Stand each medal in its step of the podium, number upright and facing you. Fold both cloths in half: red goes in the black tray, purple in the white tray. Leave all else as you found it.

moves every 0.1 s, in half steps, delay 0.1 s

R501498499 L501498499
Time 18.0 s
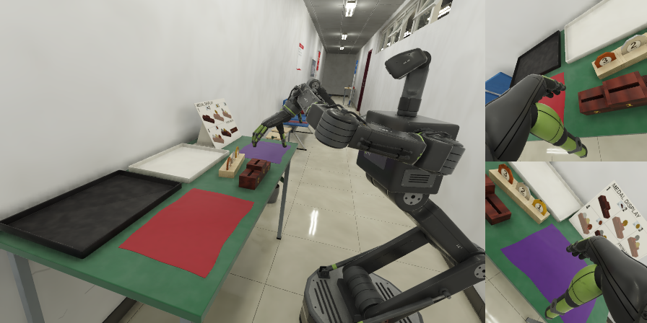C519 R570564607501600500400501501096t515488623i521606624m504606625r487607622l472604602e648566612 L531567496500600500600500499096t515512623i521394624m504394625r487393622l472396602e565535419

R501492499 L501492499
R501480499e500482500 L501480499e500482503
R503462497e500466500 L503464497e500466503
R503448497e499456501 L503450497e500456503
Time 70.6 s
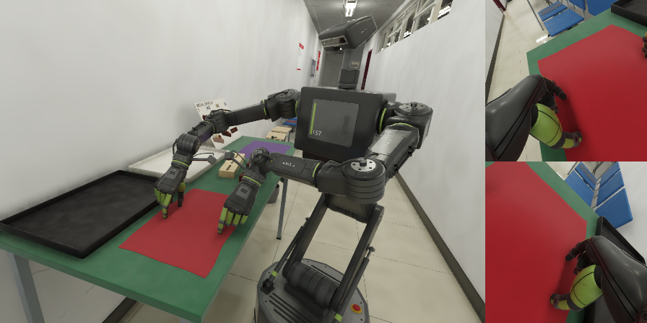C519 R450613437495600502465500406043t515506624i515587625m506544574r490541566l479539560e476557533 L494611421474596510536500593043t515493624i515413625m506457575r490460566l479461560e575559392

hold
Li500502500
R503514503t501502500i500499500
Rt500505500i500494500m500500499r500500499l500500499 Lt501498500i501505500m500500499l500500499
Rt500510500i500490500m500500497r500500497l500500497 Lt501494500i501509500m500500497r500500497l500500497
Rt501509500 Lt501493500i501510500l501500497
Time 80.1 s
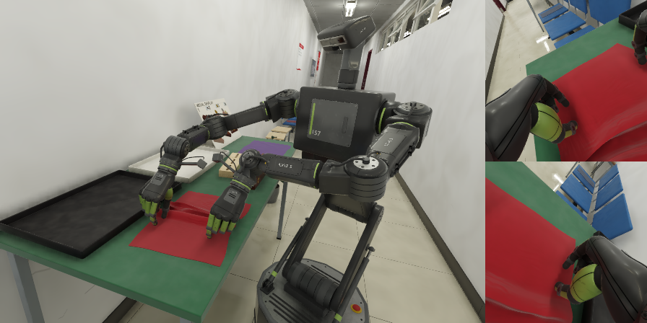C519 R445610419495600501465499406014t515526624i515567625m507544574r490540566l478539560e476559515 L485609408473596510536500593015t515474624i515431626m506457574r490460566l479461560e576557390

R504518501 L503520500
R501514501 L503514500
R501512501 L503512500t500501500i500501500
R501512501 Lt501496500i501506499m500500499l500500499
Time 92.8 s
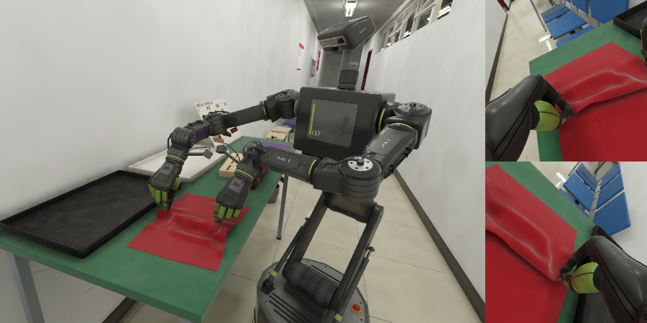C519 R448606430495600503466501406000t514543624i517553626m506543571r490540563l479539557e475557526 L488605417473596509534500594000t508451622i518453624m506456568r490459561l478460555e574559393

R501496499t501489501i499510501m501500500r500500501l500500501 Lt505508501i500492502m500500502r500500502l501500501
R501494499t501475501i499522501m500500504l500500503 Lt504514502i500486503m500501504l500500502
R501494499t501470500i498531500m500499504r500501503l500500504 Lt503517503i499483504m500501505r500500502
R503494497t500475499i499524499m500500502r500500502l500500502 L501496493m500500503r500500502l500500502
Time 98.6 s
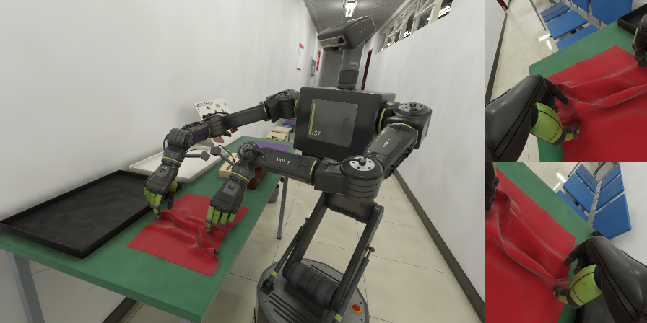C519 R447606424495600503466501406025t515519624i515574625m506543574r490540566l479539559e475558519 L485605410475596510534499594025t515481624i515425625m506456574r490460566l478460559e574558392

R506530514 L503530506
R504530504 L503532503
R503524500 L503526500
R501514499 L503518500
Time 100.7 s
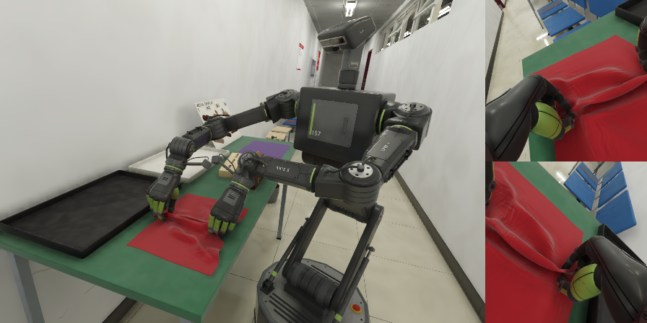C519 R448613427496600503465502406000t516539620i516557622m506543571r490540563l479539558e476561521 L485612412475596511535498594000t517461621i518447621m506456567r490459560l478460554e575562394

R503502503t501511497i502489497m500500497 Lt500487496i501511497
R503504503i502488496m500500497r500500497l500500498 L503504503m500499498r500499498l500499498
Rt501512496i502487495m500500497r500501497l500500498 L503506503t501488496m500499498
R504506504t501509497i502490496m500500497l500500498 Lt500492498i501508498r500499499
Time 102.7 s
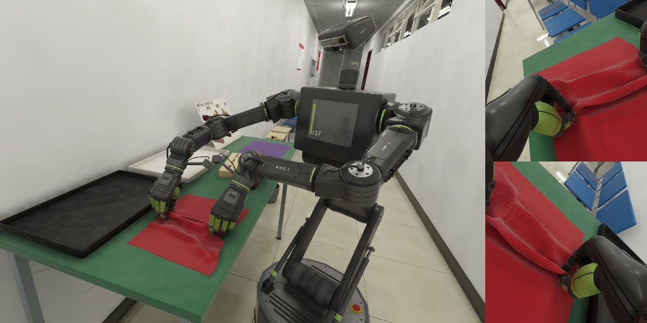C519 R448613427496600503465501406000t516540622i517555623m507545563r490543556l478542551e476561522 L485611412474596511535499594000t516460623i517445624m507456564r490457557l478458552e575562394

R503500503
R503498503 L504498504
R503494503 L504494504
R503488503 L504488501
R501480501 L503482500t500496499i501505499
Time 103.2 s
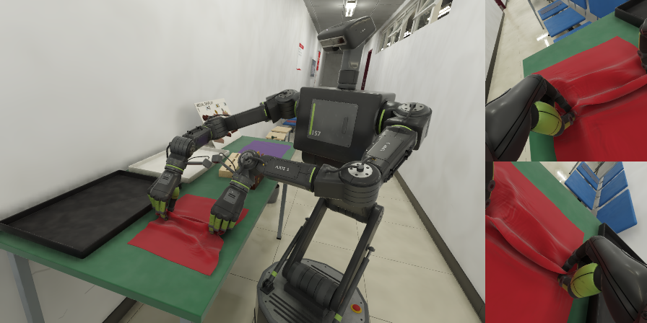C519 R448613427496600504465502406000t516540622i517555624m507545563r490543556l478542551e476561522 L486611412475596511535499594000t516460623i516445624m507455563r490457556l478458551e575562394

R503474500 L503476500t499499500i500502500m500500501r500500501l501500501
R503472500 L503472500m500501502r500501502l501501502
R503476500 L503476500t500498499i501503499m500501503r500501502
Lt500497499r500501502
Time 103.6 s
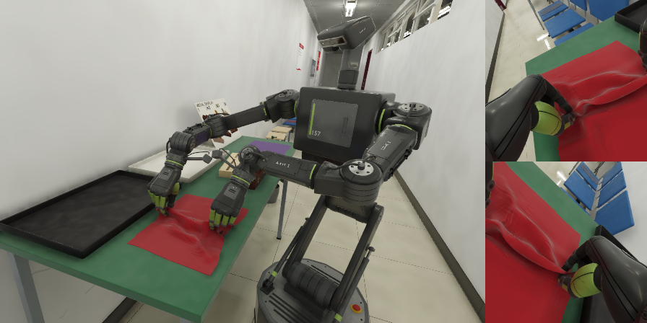C519 R448609428496600504465502406000t516540622i517555624m507545563r490543556l478542551e476559523 L486607412475596511535499594000t516461624i516445625m507455564r490457557l478459552e575561393

Ll500500501
Li500503499m500500501
hold
R503492500 L503492500
R506482500500502500500 L504482498500502500500
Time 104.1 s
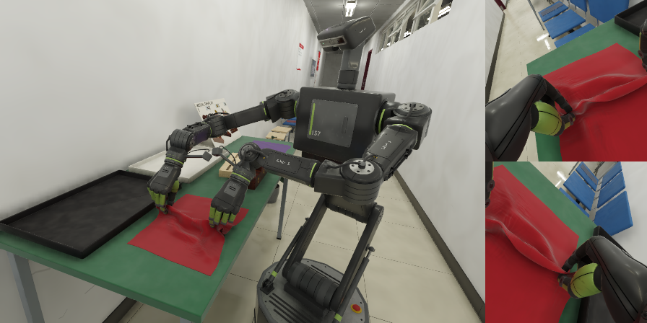C519 R448607428496600504465502406000t516540622i517555624m507545563r490543556l478542551e475559523 L486606412475596511535499594000t516461623i517446625m507456567r490458559l478459553e575560393

R509468502499504501500 L506468497500504500500
R511454502499508501500 L507454498500508500500
R513444501500510500500 L510444498500510500500e502470483
R514440502500510500500 L510440498499510499500e502466483
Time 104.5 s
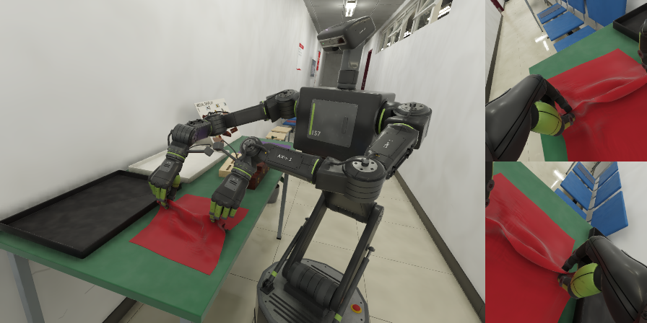C519 R449601428496600503462501408000t516540622i517555624m507545563r490543556l478542551e475557523 L486600412475596512538499593000t516461623i516446625m507456567r490458559l478459553e575558391

R514440502500510500500 L510440495499510499500e499466486
R513442504500510500500 L508442497499510499500
R511446502500508500500i501494498 L510448498500508500500
R510460501500506500500 L508460500500506500500
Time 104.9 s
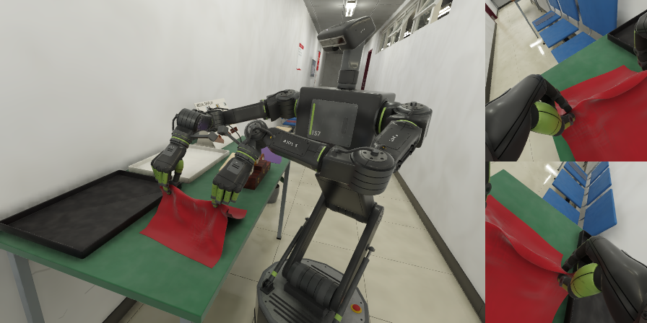C519 R452589428496600503455501411000t516540622i517555624m507545563r490543556l478542551e474553523 L488587411477597512545499589000t516461623i516446625m507456567r490458559l478459553e576550387

R508474500 L504474498500504500500
L503488500
hold
L503498500
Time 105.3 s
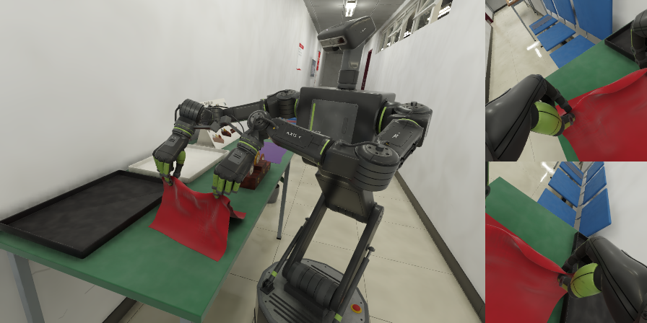C519 R453583428496600503453501412000t516540622i517555624m507545563r490543556l478542551e473551522 L489582411478597513548499588000t516461623i516446625m507456567r490458559l478459553e576548386

hold
hold
R509488502500502500500 L508490497500502500500
R519480503500506500500 L515480495500506500500
R530468506500510500500 L522468493499510499500
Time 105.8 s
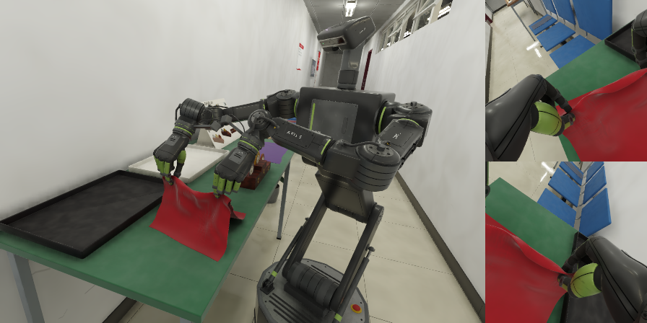C519 R454582429497600503451501413000t516540622i517555624m507545563r490543556l478542551e473551523 L490581411478597513548499587000t516461623i516446625m507456567r490458559l478459553e577548386

R540458509500512500500 L531458493499512499500
R549446512499514501500 L538448488499514499500
R557438511497516500500 L542440487499516499500e534468469
R561436513499518499500 L543436485499518499500e531462472
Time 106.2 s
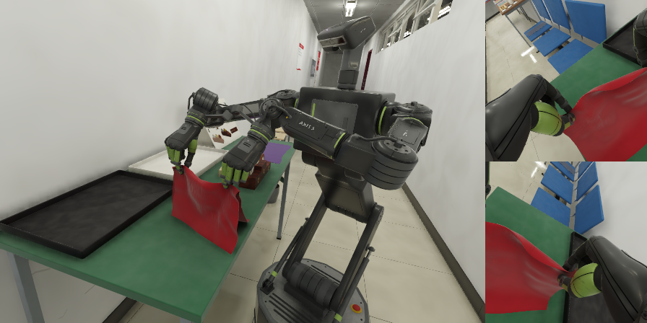C519 R462573431496600502443500418000t516540622i517555624m507545563r490543556l478542551e472548522 L496571409480597514557500582000t516461623i516446625m507456567r490458559l478459553e581544381

R560436511501518499500e493472478 L542436487499518499500
R554444509501516499500 L538444488499516499500
R547452508500512500500 L532452491499514499500
R534466507500508500500 L522466493499510499500
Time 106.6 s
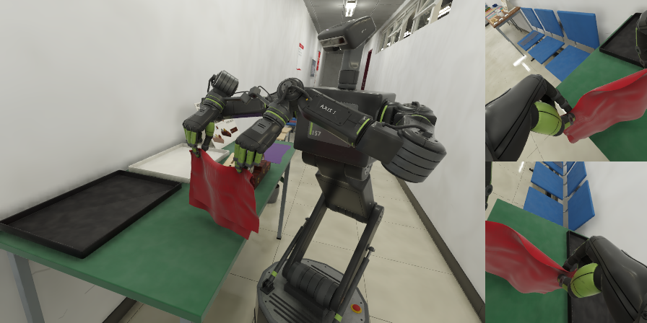C519 R474560433497600502433500426000t516540622i517555624m507545563r490543556l478542551e471543518 L504559406482597515566501575000t516461623i516446625m507456567r490458559l478459553e588537375

R523476505500506500500 L515476495499506499500
R513486501 L510486498
hold
hold
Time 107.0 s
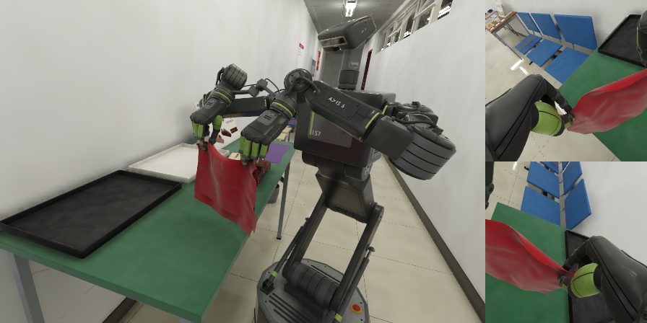C519 R478556433497600502431499428000t516540622i517555624m507545563r490543556l478542551e471541515 L507555405484598515569501572000t516461623i516446625m507456567r490458559l478459553e591535373

hold
hold
hold
hold
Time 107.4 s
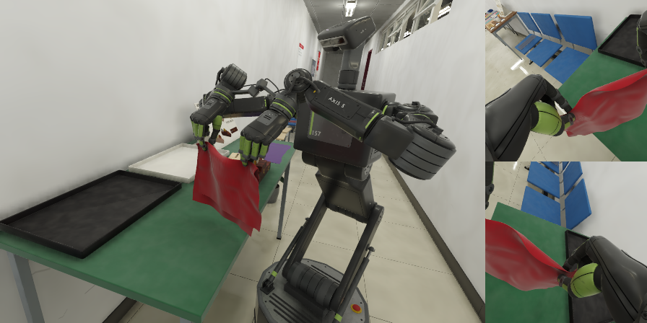C519 R478556433497600502431500428000t516540622i517555624m507545563r490543556l478542551e471541515 L507555405484598515569501572000t516461623i516446625m507456567r490458559l478459553e591535373

hold
hold
hold
hold
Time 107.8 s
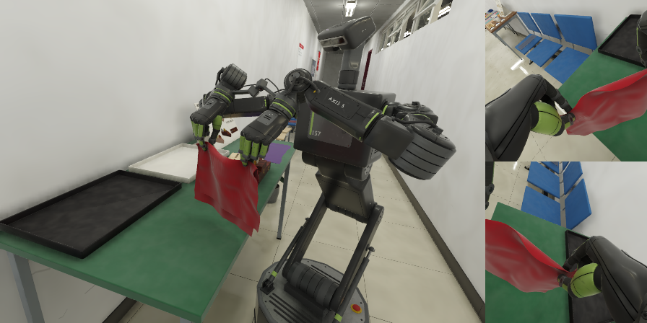C519 R478556433497600502431500428000t516540622i517555624m507545563r490543556l478542551e471541515 L507555405484598515569501572000t516461623i516446625m507456567r490458559l478459553e591535373

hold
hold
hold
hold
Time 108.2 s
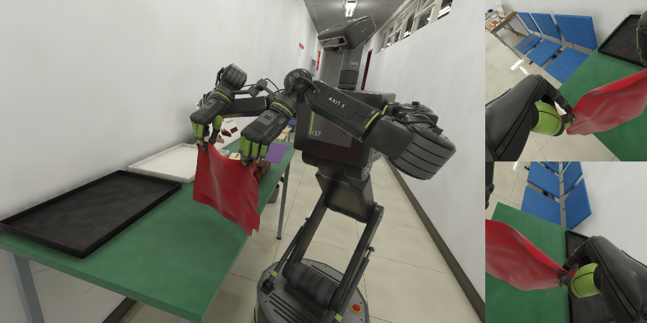C519 R478556433497600502431500428000t516540622i517555624m507545563r490543556l478542551e471541515 L507555405484598515569501572000t516461623i516446625m507456567r490458559l478459553e591535373

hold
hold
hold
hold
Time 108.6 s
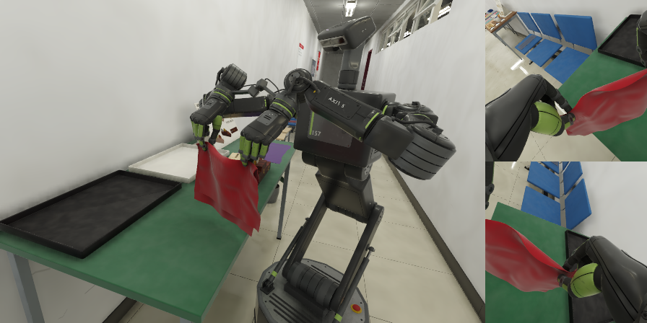C519 R478556433497600502431500428000t516540622i517555624m507545563r490543556l478542551e471541515 L507555405484598515569501572000t516461623i516446625m507456567r490458559l478459553e591535373

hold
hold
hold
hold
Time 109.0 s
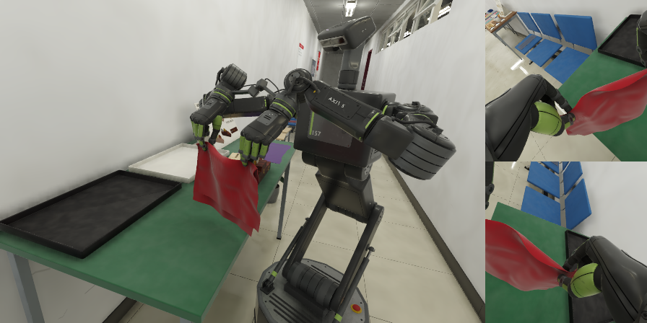C519 R478556433497600502431500428000t516540622i517555624m507545563r490543556l478542551e471541515 L507555405484598515569501572000t516461623i516446625m507456567r490458559l478459553e591535373

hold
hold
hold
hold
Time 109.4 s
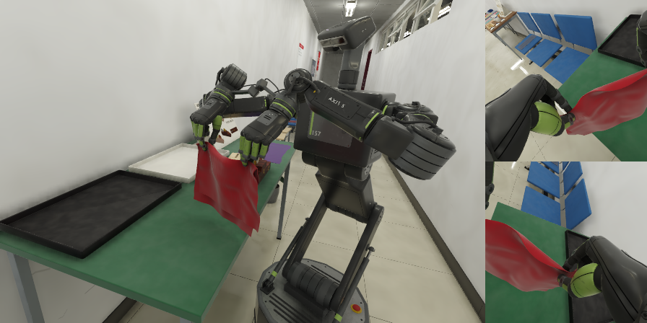C519 R478556433497600502431500428000t516540622i517555624m507545563r490543556l478542551e471541515 L507555405484598515569501572000t516461623i516446625m507456567r490458559l478459553e591535373

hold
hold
B501501499
B504504493
B508508484
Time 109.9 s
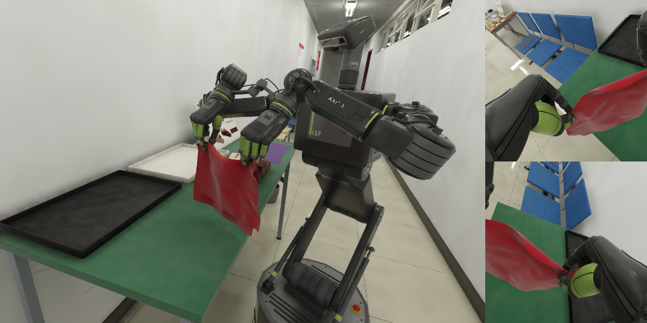C519 R478556434497600502430500428000t516540622i517555624m507545563r490543556l478542551e471541515 L507555405484598515569501572000t516461623i516446625m507456567r490458559l478459553e591535373

B513513473
R503498497 B519518464
B524523455
B528527448
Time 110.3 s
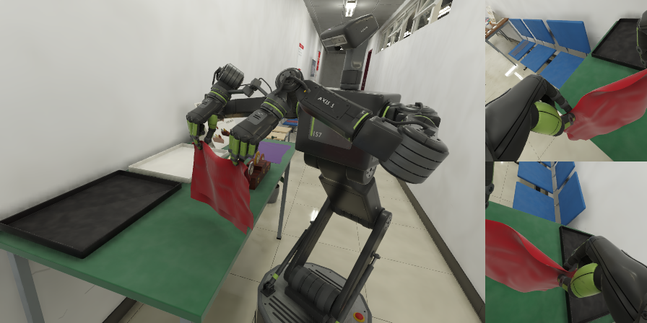C519 R473556435497600502424499435000t516540622i517555624m507545563r490543556l478542551e473541516 L500555405485598516576501566000t516461623i516446625m507456567r490458559l478459553e583535367

B532530441
B535532434
B538534429
B541536425
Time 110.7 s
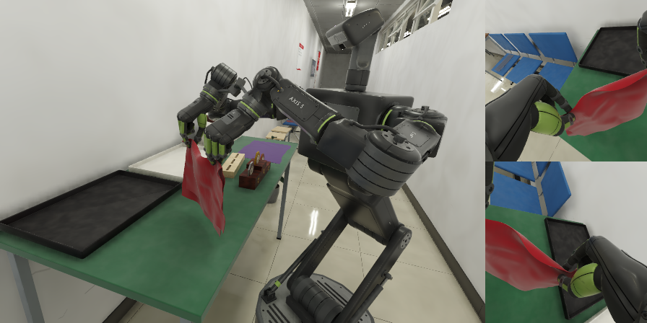C519 R465556439498600503414500450000t516540622i517555624m507545563r490543556l478542551e479541519 L485555404489598519586500551000t516461623i516446625m507456567r490458559l478459553e561535352

B543538420
B544539419
B544540418
B544539420
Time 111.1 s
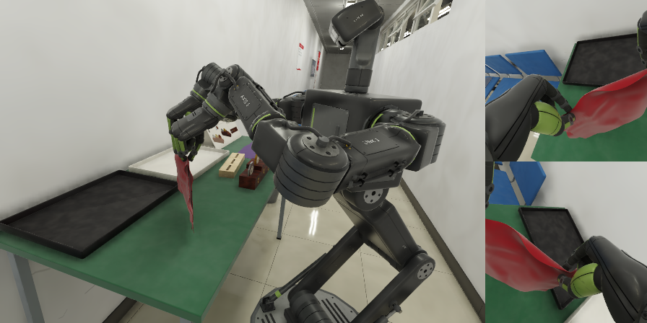C519 R454556447499600503404500472000t516540622i517555624m507545563r490543556l478542551e488541521 L466555408493598521596501528000t516461623i516446625m507456567r490458559l478459553e528535340

B543538421
B542537423
B539535427
R503498500 B536532433
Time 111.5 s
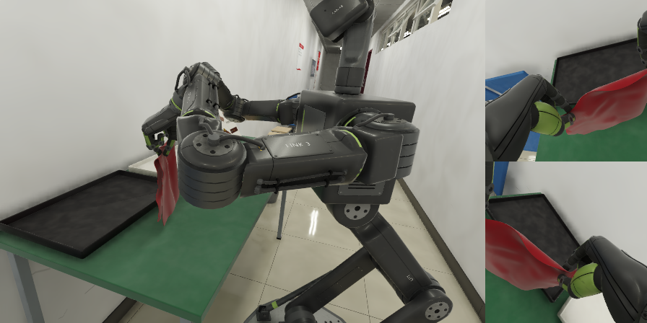C519 R446556457499600504400500495000t516540622i517555624m507545563r490543556l478542551e496541521 L448555416498598522600500505000t516461623i516446625m507456567r490458559l478459553e492535336

B533530438
B529527445
B524523453
B520519462
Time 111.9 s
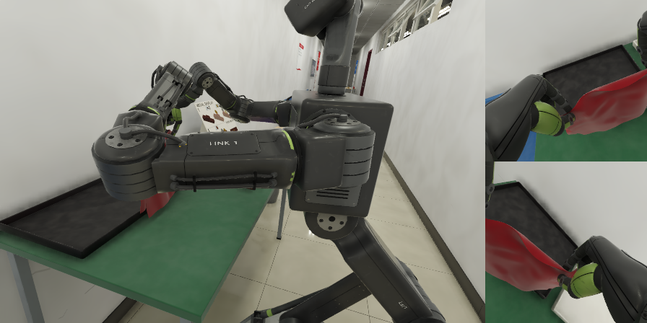C519 R442557466500600504401500513000t516540622i517555624m507545563r490543556l478542551e503541520 L437555425502598522599500487000t516461623i516446625m507456567r490458559l478459553e464535339

B515515471
B510510481
B505506489
hold
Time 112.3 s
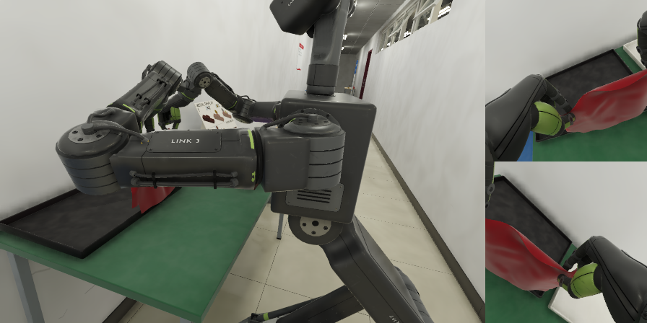C519 R441556470500600504402500521000t516540622i517555624m507545563r490543556l478542551e506541519 L432555430504598522598500480000t516461623i516446625m507456567r490458559l478459553e451535342

hold
L503498500
hold
hold
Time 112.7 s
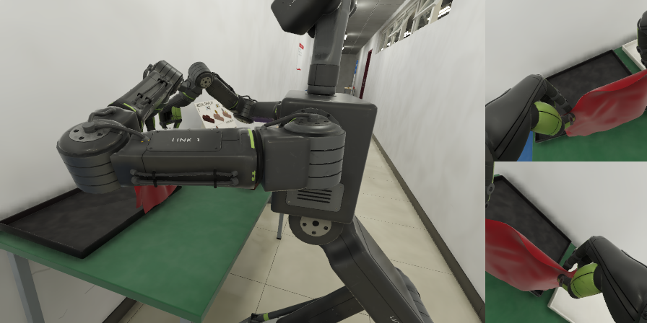C519 R441556470500600503402499521000t516540622i517555624m507545563r490543556l478542551e507541519 L433555431504598521598501479000t516461623i516446625m507456567r490458559l478459553e450535342

hold
hold
hold
hold
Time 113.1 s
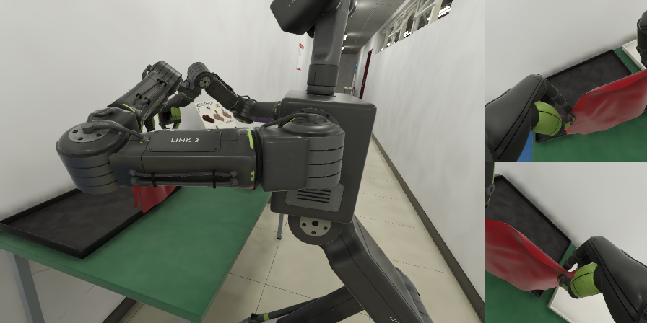C519 R441557470500600504402500521000t516540622i517555624m507545563r490543556l478542551e507541519 L432555430504598521598500479000t516461623i516446625m507456567r490458559l478459553e450535342

hold
hold
hold
hold
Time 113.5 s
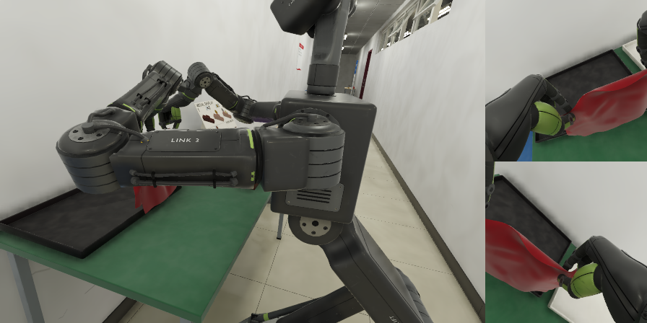C519 R441557470500600504402500521000t516540622i517555624m507545563r490543556l478542551e507541519 L433555430504598521598501479000t516461623i516446625m507456567r490458559l478459553e450535342

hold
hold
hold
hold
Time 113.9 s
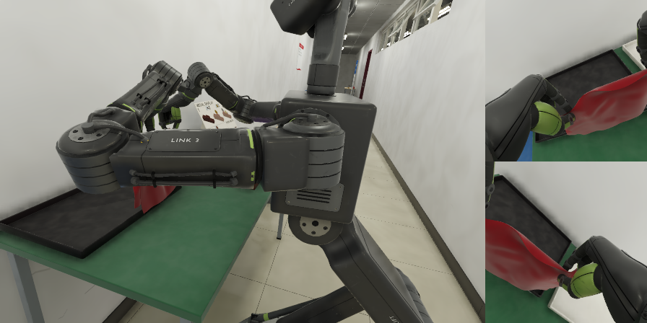C519 R441557470500600503402500521000t516540622i517555624m507545563r490543556l478542551e507541519 L433555430504598521598501479000t516461623i516446625m507456567r490458559l478459553e450535342

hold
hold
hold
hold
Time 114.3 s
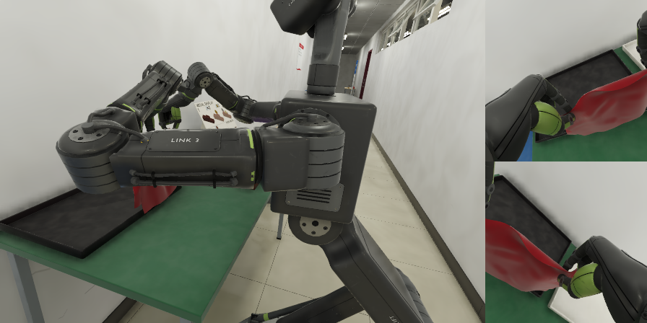C519 R441557470500600504402500521000t516540622i517555624m507545563r490543556l478542551e507541519 L433555430504598521598501479000t516461623i516446625m507456567r490458559l478459553e450535342

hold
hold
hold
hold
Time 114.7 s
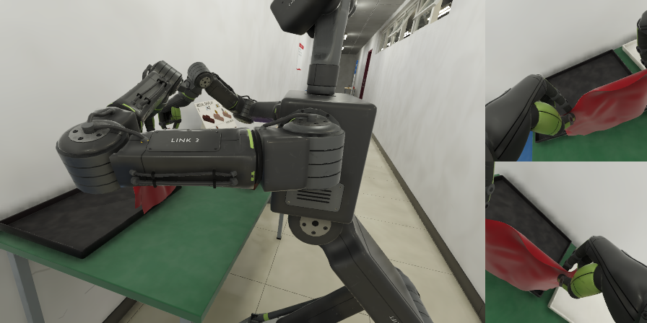C519 R441557470500600504402500521000t516540622i517555624m507545563r490543556l478542551e507541519 L433555430504598521598501479000t516461623i516446625m507456567r490458559l478459553e450535342

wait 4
R494496489500502500500 L491498489500502500500
R486496477501504501500 L481496480501504501500
R476496462501508501500 L466496466501506501500
R468494452502510504500 L455496457501510501500
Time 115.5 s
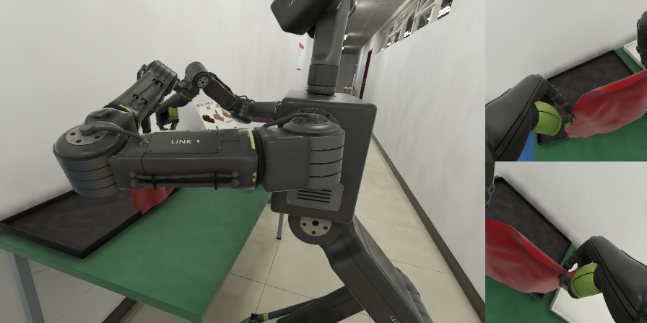C519 R439556467500600504403499523000t516540622i517555624m507545563r490543556l478542551e504540517 L430555428504598522597501477000t516461623i516446625m507456567r490458559l478459553e450535340

R462494447502510504500e450488454 L448496450502512504500
R461498445502510504500e456470460 L447498449502512504500
R461510454503510506500 L447510457503510506500
R460526467503508508500 L450526468502508507500
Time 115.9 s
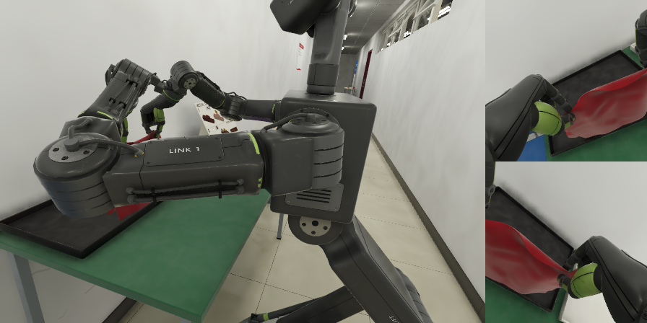C519 R430556456498600505405496530000t516540622i517555624m507545563r490543556l478542551e494537508 L418555418504597522595504469000t516461623i516446625m507456567r490458559l478459553e452537330

R462542485502506510500 L458544486503504508500
R467556500502502510500 L466556502503502511500
R468560511503500511500 L468560511505500513500
R465556517505500515500 L465554514505500513500
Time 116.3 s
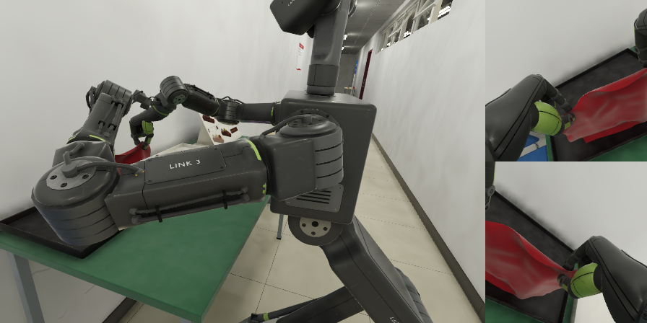C519 R422567453492599507406490533000t516540622i517555624m507545563r490543556l478542551e490541503 L408565416498597524594511466000t516461623i516446625m507456567r490458559l478459553e454543325

R460550518505500515500 L461550516505500515500
R454546518506500517500 L455548516506500517500e503526511
R453544516506500517500 L453546516506500517500t500496499i501504499
R455546516505500515500 L454544515505500515500t500495498i501505498m500500499r500500499
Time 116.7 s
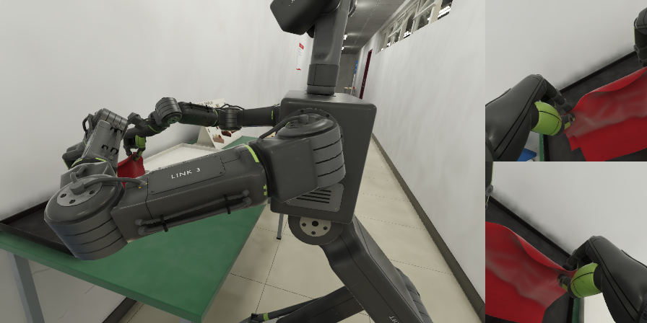C519 R412578458481597512408478533000t516540622i517555624m507545563r490543556l478542551e492547504 L398576420488595528592522467000t516461623i516446625m507456567r490458559l478459553e455550326

R455546516504500514500 L457548515504498514500t500494498i501506498m500500498l501500499
R458548516505500513500 L458550516505498513500t500493498i501507498m500500497r500499498l500499498
R460552515503500511500 L460552515505500510500t500492497i501508497m500499498
R461554513502500510500 L461554513505500510500t500491497i501509497m500499498r499499498
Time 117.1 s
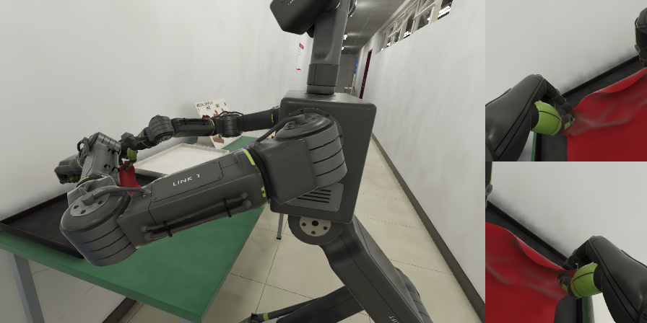C519 R401588461472595515411468532000t516540622i517555624m507545563r490543556l478542551e492553502 L388587423479593531590531468000t516461624i517446625m507456564r490458557l478459552e456556331

R461554513502500510500 L461554513505500510500
R461552513503500508500 L462554515503500508500
R460552515503500508500 L462552515502500510500t500490497
R458548516503500508500 L460548515502500510500
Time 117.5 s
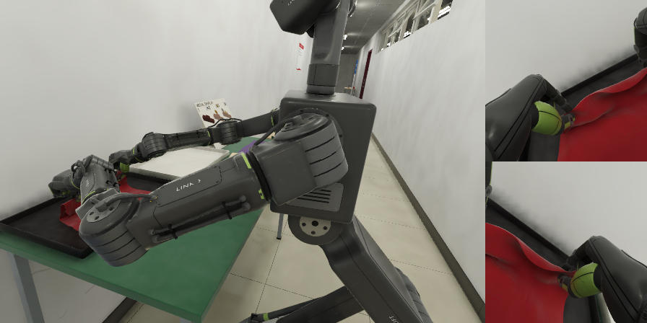C519 R392601464466593517413463531000t516540622i517555624m507545563r490543556l478542551e491559497 L379599427473590533587537469000t516461624i516446625m507455563r489457556l478458551e457563338

R453534519502500507500 L453536516
R450520519e477500463 L448520518
R457510515e476490467 L457508515i502510496
R472502510 L472502510501498501500
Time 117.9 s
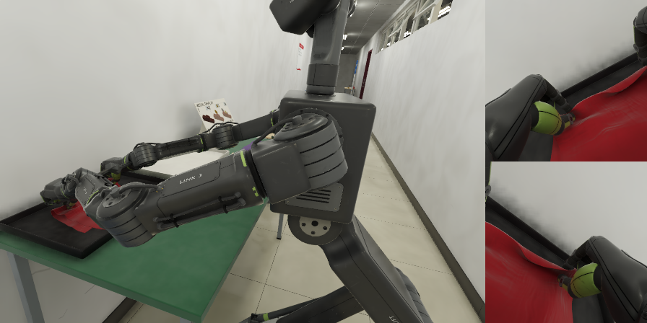C519 R381608468463591517414460531000t516540622i517555624m507545563r490543556l478542551e488562490 L368607430471589534586540469000t516460624i516446625m507455563r489457556l478458551e457563350

R487496505 L486498504t500492497i501508497
Lt500495499i501505499
Lt499496499i500503499m500501502r500500501l501501501
Li501504499r500501502
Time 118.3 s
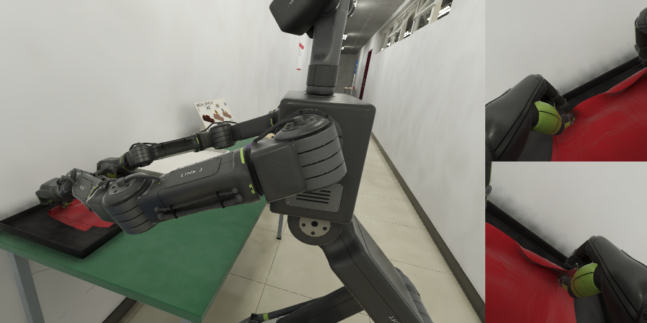C519 R378608469463591517414459530000t516540622i517555624m507545563r490543556l478542551e486561487 L365607432470589535586541470000t516461624i517446625m507455563r489457556l478458551e456561356

Lm500501503l501501502
Lr500501502
hold
R503498500 L507496498e497492500
Le497492500
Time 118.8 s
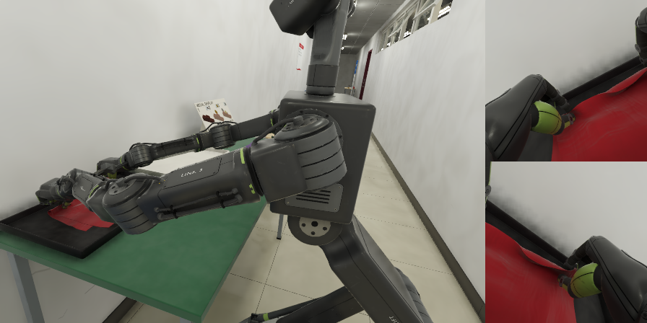C519 R378609469463591517414459531000t516540622i517555624m507545563r490543556l478542551e486561487 L365607431470589534586541470000t516461624i517446625m507456566r490458559l478459554e456561356

R503498500 L504496498
hold
Lm500500501
hold
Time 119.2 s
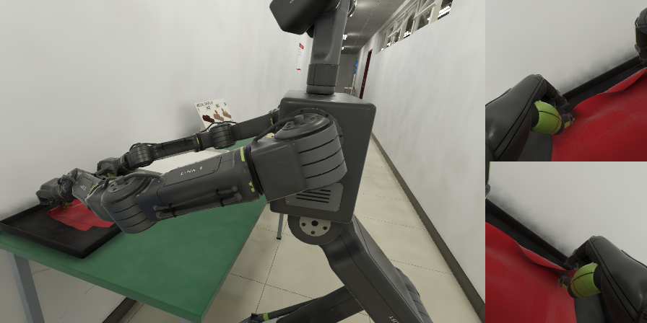C519 R379609469463591517414459531000t516540622i517555624m507545563r490543556l478542551e486561487 L365607431470589534586541470000t516461624i517446625m507456567r490458559l478459554e456561356

R500496500t500502499i500497499 L503496500t500499499i500501499r500500501l500500501
R499494501t500488502i499511502m500500503r500498504l500500502 L500494500t499512501i498488501m500500503r500500502l501501502
R496490502t499473502i498526502m500497507r500496506l501497505 L496490502t499527501i498473501m500500506l501502503
R493488502t500469502i499528502m500497508r500498505l501497507 L494488503t500530500i499472500m500500502r500500502l501501503
R493482502i499519500m499500507 L494482503t500520499i500480499m499500502r500500502l500501503
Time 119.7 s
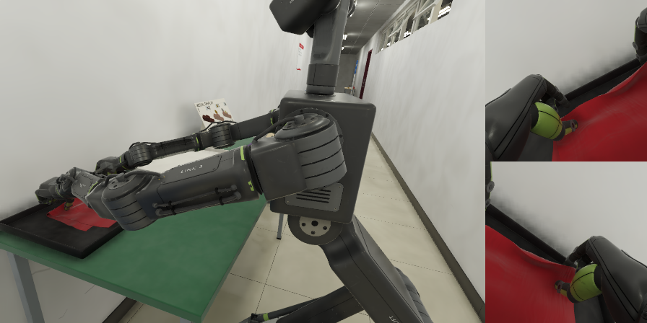C519 R378608470463591517414459531021t515522625i515573626m507543568r490540561l478540555e486560487 L364606432470589534586541470022t515479625i515427627m507456571r490459561l479461556e456560357

R493476502m499501505r500500502l500500504 L496478502m499500503r500500502
R499472501r500500502l500500502 L500472497m500500503r500500502l500500502
R507470498m500500501r500500502 L508466494r500500502
R517458496r500500502 L518452489
